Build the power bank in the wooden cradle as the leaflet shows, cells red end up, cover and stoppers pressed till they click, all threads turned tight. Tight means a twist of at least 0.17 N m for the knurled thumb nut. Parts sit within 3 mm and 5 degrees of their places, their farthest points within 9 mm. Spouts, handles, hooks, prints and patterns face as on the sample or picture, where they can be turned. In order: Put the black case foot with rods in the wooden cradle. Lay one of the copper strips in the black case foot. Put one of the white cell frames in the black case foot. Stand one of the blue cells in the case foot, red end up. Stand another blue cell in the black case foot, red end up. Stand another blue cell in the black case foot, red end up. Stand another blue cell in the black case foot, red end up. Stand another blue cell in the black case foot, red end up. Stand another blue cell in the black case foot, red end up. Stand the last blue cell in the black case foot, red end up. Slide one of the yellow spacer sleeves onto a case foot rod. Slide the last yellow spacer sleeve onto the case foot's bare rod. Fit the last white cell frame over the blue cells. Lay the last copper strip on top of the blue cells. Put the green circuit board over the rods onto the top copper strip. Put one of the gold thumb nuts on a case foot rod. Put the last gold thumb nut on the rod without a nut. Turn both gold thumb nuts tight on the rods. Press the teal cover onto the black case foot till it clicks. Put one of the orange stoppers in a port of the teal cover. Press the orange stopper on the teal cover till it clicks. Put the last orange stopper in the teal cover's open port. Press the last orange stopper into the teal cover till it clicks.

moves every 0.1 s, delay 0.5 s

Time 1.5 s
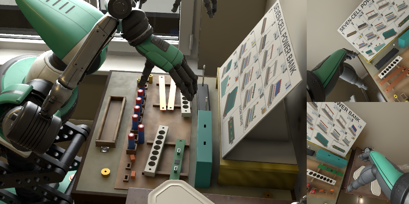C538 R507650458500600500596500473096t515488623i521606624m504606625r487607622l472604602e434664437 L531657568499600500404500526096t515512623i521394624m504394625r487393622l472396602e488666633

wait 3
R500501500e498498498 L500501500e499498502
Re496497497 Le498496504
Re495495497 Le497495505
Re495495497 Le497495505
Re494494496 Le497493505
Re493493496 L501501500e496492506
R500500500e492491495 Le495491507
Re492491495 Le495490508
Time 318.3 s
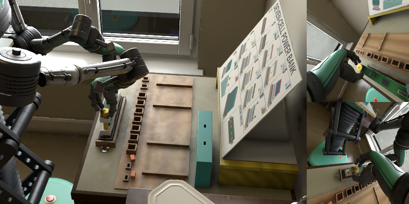C538 R466698495498600501428498569032t515523624i524570625m506571625r490540566l479540559e433621426 L470698539499600500432499427031t515477624i524430625m507430625r490460566l479461560e395688570

R500499500500505500500t500503500i500499500m500496500 L500500500500505500500t500497500i500504500m500504500
R500499500500509500500t500504499i499498499m500499499 L500499500500509500500t500502500i500504500m500499500
R500500499500514500500t501512497i499494498m500495498r500501498l500500498 L499500500500514499500t500499500i499500500m500501500
R500500499500521499500t502520493i498489497m499491496r500500497 L499500500500521499500t500488497i499504498m499505498r500500498l500499498
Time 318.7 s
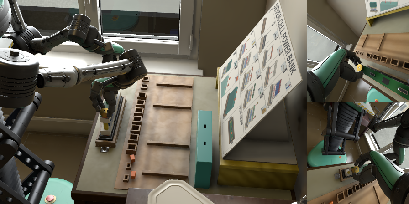C538 R466698495498600501431498573021t515529624i524564625m506565625r490540566l479540559e432621425 L470698539499600500428500431022t515472624i524435625m507435625r490460566l479461560e395688571

R500499500500526499500t503522492i498488496m499489495l501500497e486492482 L499500500500526499500t501479494i498509497m499510496r500500497l501500497
R499499500500528499500t503522492i498487496m499487495r500500497 L499500501501528499500t501482494
R499499500500529500500t503523492r500500497l501501498 L499500501500528498500i499510497r500500497l501500497
R500499500501529500500t503523491l500500498 L500499501500528498500t501482494i499511496r500500497
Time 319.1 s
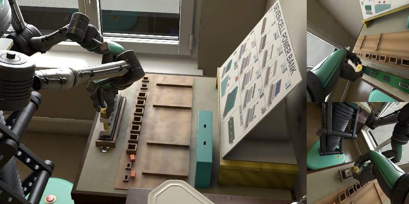C538 R465698495498600501439498579019t515530624i524563625m506564625r490540566l479540559e431621423 L470698539499600500421500438020t516472624i524438626m507436625r490460566l479461560e394688573

R500499499500528499500t504524491i497487496r500500497l500500498 L500499501500529499500t501480493i499513496m500510496l500500497
R499499499500528499500t504520493i497489496m500490496l500500498e490483492 L500499501500529499500t501477492i498514496m500511496r500500497l500500498
R499500500500528499500t504516495i497490497m500491497r500501497l500501498 L500500501499528500500t501476491i498514495m500511495l500500498
R499500500500528500500t504519494i498489496m500490496l500501498e495482497 L500500502499527500500r500499497l500499498
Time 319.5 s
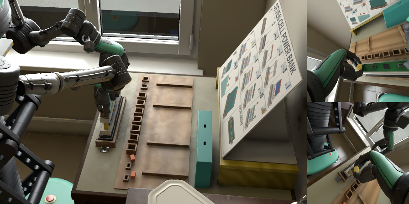C538 R465698495500600501472499596016t515532624i524561625m506563625r490540562l479540556e425619416 L470698539501600501404501472016t516469624i523437625m506438625r490460563l479461557e392689584

R499500500500528500500t503516495i498490497m500492497r500501498l500501498e493492494 L500500502500527500500
R499500500500527500500t503519493i498489496m500490496r500501498l500501498e493501494 L500499501500527500500
R499500500500527500500t504519493 L500499501500527500500t500476491r500499499l500499499
R499500500500528500500t504522492i497488496m500489495r499501499 L500499502500528500500
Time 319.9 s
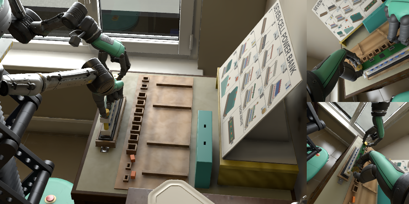C538 R465698495501600501513499599015t514532624i524561626m505563625r490540559l479540554e420615411 L470698539503600500401502513016t516469624i524437626m506439625r490460560l479461554e390686596

R500500500500529499500t505524490i497487495m500488494r499502499 L501499502500528500500
R500500500500529499500 L501499502499528500500i497514495r500499499l500499499
R501500500500529500500t505524491 L501499501499528500500
R501500501500529500500i497486495 L501499501500529500500
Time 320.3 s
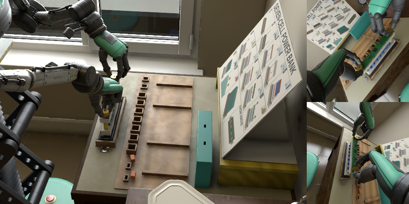C538 R465698495502600500550499586015t514532624i525561625m505563625r490541557l478542551e417611409 L470698540502600499414502551015t517469624i524438625m506439625r490459558l479460552e392681607

R500500501500529499500t503517494i497489496m500491496e512512510 L501499501500529500500r499499499
R500500501500529499500 L501499501500529500500
R500500501500529500500t503516495i498490497m500492497 L501499501500528501500
R500499501500529500500t504517495 L501499501500528501500
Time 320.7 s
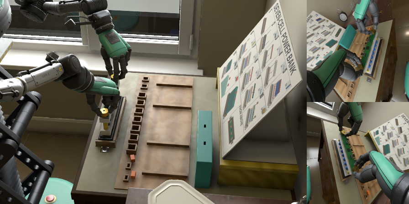C538 R465698495502600500581498559015t515532623i524561625m505562625r490543556l478542551e414619407 L470698540501600498441503581015t517469624i524437625m506439625r490458557l478459551e397675616

R500499501500528500500 L501499501500529500500
R500500501500528500500e518510522 L501499501500529500500
R499500501500529500500t505520493i497490496m500491496 L501500501500529501500
R500500501500529500500t505522491i497488495m500489495e518506525 L501500501500529501500
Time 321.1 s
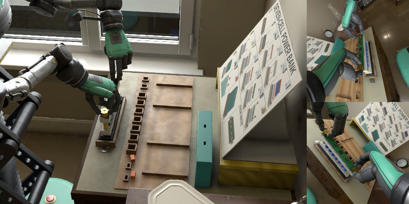C538 R465698495503600499598497520015t514531624i524561625m505562625r490543556l478542551e418625410 L470698540500600497479503598015t516469624i524437625m506439625r490458556l478458551e406672618

R500500501500528501500t506525491i497487495m500488495 L501500501500529500500
R500499501500528501500t505522492m500489495 L501500501500529500500
R500499501500529502500t505519493i498489496m500491496e511511522 L501500501500529500500
R500499501501529502500t505520493i498488496m500490496e512503522 L501500501501529500500t499477491r500499500e525485489
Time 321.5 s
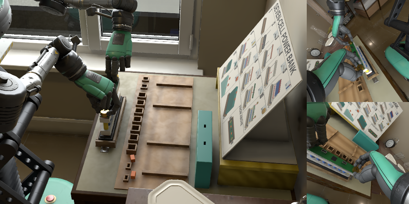C538 R465698495503600498598497479015t514531624i524561625m505562625r490543556l478542551e425630418 L470698540499600497520503598015t516468624i524437625m506439625r489457556l478458551e415669615

R500499501501528501500t505519493i498489496e512496520 L501500501501528500500e526479493
R499499501500520500500t506520493i497488496e509495514 L501500501501520501500
R499499501500511500500t506523491i497487495m500488494e506495508 L501500501500511501500e511490497
R499500500500506501500t507524491i497486495 L500500501500506500500
